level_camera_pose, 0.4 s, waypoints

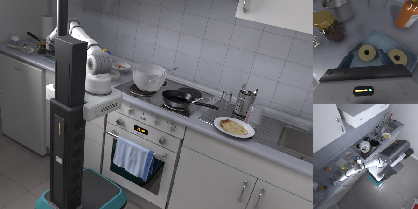R -703 725 2248, -11 65 75, 99 0 14, 78. Base. Camera 771, 7 42 90, 99 -16 0
R324681812489565575599500514078 B500500500

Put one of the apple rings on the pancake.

R324688816487565575598500517078
